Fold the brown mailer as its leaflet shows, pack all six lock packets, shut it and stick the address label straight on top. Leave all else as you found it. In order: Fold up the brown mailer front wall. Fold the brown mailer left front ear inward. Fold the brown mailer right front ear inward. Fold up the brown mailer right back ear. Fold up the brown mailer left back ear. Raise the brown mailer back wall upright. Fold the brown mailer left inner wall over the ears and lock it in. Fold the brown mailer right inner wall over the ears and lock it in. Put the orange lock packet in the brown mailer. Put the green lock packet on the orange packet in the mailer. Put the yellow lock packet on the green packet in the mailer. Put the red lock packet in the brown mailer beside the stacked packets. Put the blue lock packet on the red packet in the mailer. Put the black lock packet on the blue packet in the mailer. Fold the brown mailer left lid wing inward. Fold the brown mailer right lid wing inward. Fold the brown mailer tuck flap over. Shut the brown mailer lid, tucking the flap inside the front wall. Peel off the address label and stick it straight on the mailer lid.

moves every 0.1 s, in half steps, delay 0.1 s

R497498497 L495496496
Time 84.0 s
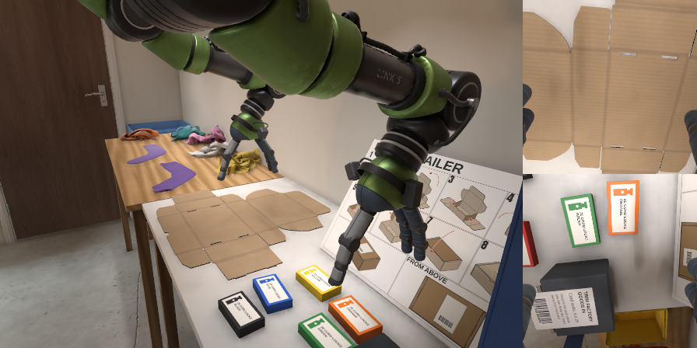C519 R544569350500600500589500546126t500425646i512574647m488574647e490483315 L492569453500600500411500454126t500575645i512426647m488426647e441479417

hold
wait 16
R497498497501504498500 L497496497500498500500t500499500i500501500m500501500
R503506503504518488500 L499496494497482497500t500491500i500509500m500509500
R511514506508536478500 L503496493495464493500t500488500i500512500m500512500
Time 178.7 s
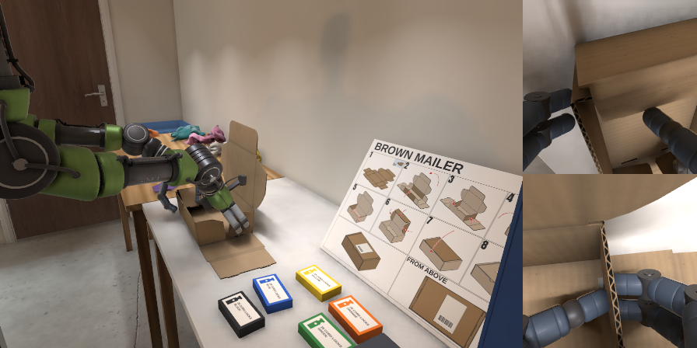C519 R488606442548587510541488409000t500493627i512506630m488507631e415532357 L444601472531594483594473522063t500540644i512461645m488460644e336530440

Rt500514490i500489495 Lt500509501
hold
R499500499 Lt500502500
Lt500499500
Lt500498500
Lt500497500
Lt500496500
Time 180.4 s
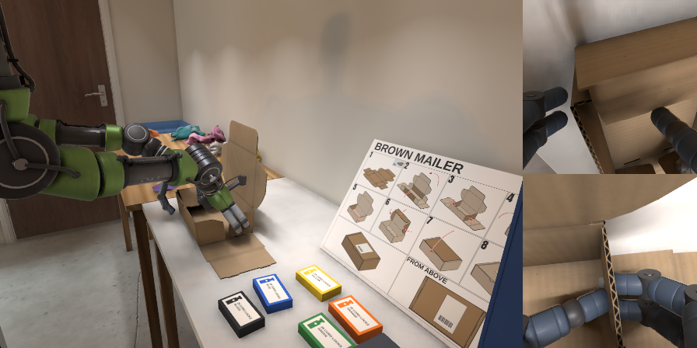C519 R488606442548587510541488409000t500493627i512507630m488506631e415532357 L443601472530594483595473516072t500545646i512456646m488456647e336530440

L480502531535570482500
L489500534545580480500
L500498540557590480500
L520494545574598480500
L538492547585596477500t500498499
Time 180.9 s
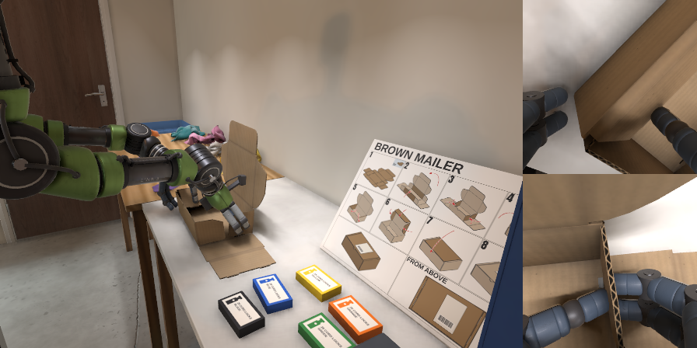C519 R487606442548587510541488409000t500493627i512507630m488507631e415532357 L441602479534594493585466459072t500545646i512456646m488456647e341531439

L561494547590582474500
L576496542588564469500
L583502541575544465500
L578506535559528466500
L557506525540516475500t500500501
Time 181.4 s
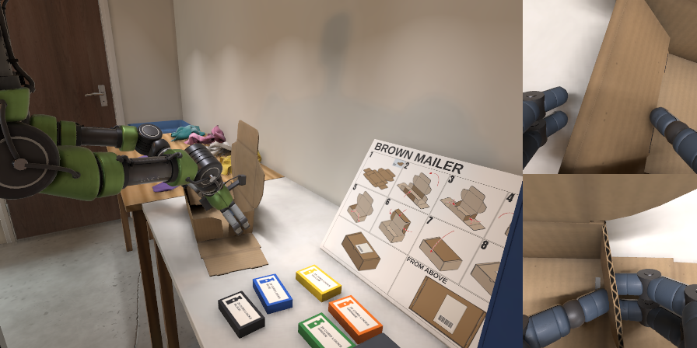C519 R487606442548587510541488409000t500493627i512507630m488506631e415532357 L454601488554581524549493413071t500543645i512456646m488456647e346532444

hold
Lt500501501
hold
hold
hold
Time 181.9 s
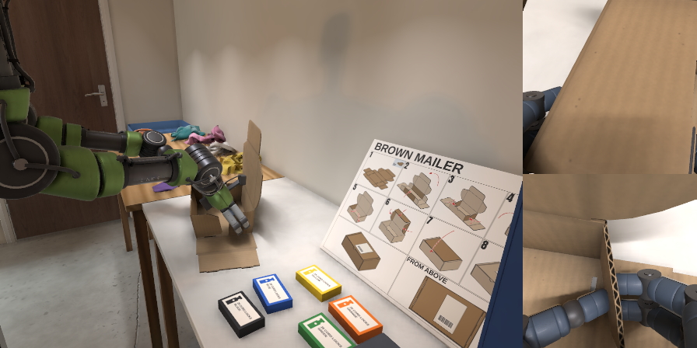C519 R488606442548587510541488409000t500493627i512507630m488506631e415532357 L460602491562572531544500410072t500545646i512456646m488456647e349532446

hold
Lm500501500
Lt500502500i500498500m500499500
L499496499494500503500t500511500i500490500m500489500
L497490500484502507500t500514500i500486500m500483500
L496480499472504514500m500483499
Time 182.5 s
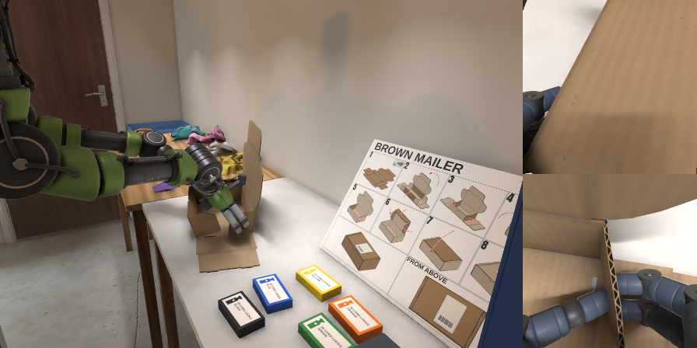C519 R488606442548587510541488409000t500493627i512507630m488506631e415532357 L460602491562572530544500410077t500547646i512454647m488453647e349532446

L493472499462506518500m500488499
L492468497453508521500
L492462500448510518500
L492462500442512516500m500501500
L494460503439512510500m500503500
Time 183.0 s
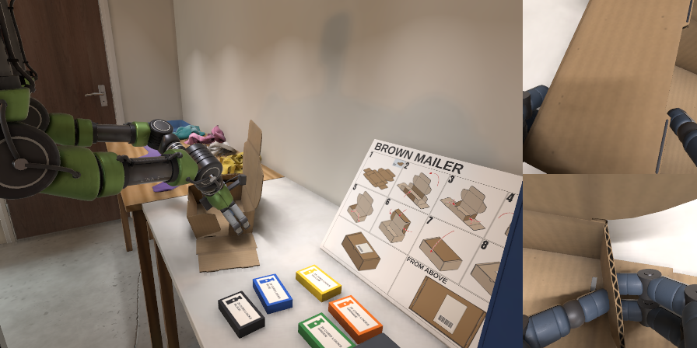C519 R488606442548587510541488409000t500493627i512507630m488506631e415532357 L458597490554583508541482411103t500559646i512442646m488435646e355532450

Rt500513490i500488493 L499462507438510509500m500504500
L501462510441506509500m500504501
L504470513445500510500m500504501
L507476513452494511500m500505501
L506486511465492510500m500506501
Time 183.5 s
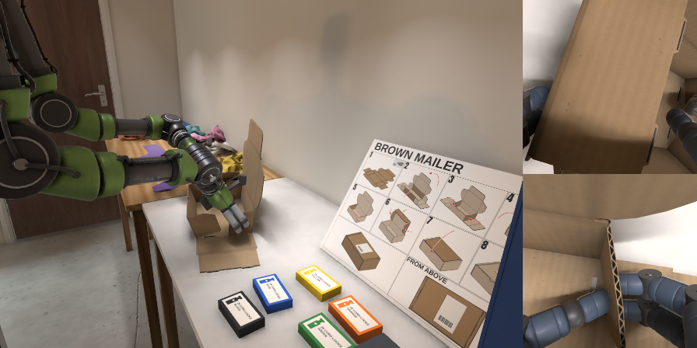C519 R488606442548587510541488409000t500493627i512507630m488506630e415532357 L458590491548583471539450423102t500559646i512442646m488437646e366531461

Lm500507501
L501496501m500507501
Lm500507501
hold
hold
